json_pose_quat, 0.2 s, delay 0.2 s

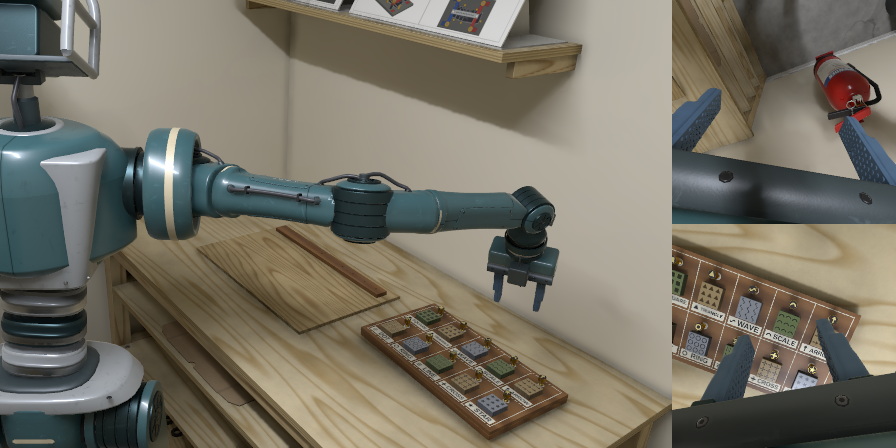R 51 -812 1064, 28 -14 -95, -46 -89 0, 59. L 317 156 1372, 0 0 -100, 0 100 0, 110. Base. Camera -1032 -379 1688, 91 -8 -41, -7 -100 5
{"right": {"position": [0.051, -0.812, 1.064], "rotation": [0.037, 0.959, -0.233, 0.155], "gripper": 0.059}, "left": {"position": [0.317, 0.156, 1.372], "rotation": [0.000, 0.000, -1.000, 0.001], "gripper": 0.110}, "base": [0.000, 0.000, 0.000]}

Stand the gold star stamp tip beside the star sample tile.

{"right": {"position": [0.070, -0.817, 1.071], "rotation": [0.037, 0.958, -0.253, 0.132], "gripper": 0.110}, "left": {"position": [0.316, 0.156, 1.373]}}
